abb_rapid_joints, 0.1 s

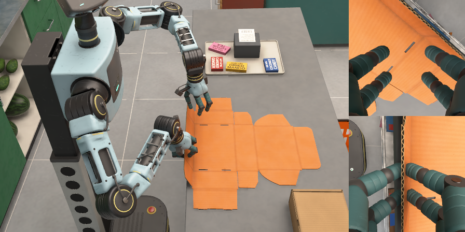R joints 21 48 -57 133 36 -75 66, 347 -75 916, 26 33 -91, 96 0 28, 0, tips 19 -8 128, 19 4 127, -19 5 127, -19 -8 128. L joints 69 44 -84 122 69 -86 23, 389 104 969, 8 -6 -100, -60 80 -10, 40, tips 19 28 131, 19 -28 131, -19 -27 131, -19 27 131. Torso joints 785. Base. Camera 405 -1112 2070, -7 73 -68, 100 4 -5
T_ROB_R: MoveAbsJ [21.0,47.8,-57.0,133.4,36.1,-74.5,65.7], vmax, fine, tool0;
T_ROB_R: g_MoveTo 0.0;
T_ROB_R: Set_thumb [18.5,-8.5,127.9];
T_ROB_R: Set_index [18.6,4.2,127.0];
T_ROB_R: Set_middle [-18.6,4.9,127.3];
T_ROB_R: Set_ring [-18.6,-7.7,127.9];
T_ROB_L: MoveAbsJ [68.6,44.3,-84.1,121.5,68.7,-85.5,23.4], vmax, fine, tool0;
T_ROB_L: g_MoveTo 39.9;
T_ROB_L: Set_thumb [19.0,28.2,131.0];
T_ROB_L: Set_index [18.6,-27.9,130.6];
T_ROB_L: Set_middle [-18.6,-27.4,130.8];
T_ROB_L: Set_ring [-18.6,27.2,130.8];
Set_torso [785.1];
Set_base [0.0,0.0,0.0];

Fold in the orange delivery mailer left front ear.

T_ROB_R: MoveAbsJ [21.0,47.8,-57.0,133.3,36.1,-74.5,65.7], vmax, fine, tool0;
T_ROB_R: Set_thumb [18.5,9.9,117.5];
T_ROB_R: Set_index [18.6,-23.3,107.2];
T_ROB_R: Set_middle [-18.6,-24.7,105.9];
T_ROB_R: Set_ring [-18.6,23.0,106.3];
T_ROB_L: MoveAbsJ [64.3,52.7,-83.1,132.6,63.7,-85.2,46.0], vmax, fine, tool0;
T_ROB_L: g_MoveTo 41.7;
T_ROB_L: Set_thumb [19.0,29.2,131.3];
T_ROB_L: Set_index [18.6,-29.0,130.9];
T_ROB_L: Set_middle [-18.6,-30.2,131.0];
T_ROB_L: Set_ring [-18.6,30.1,131.1];
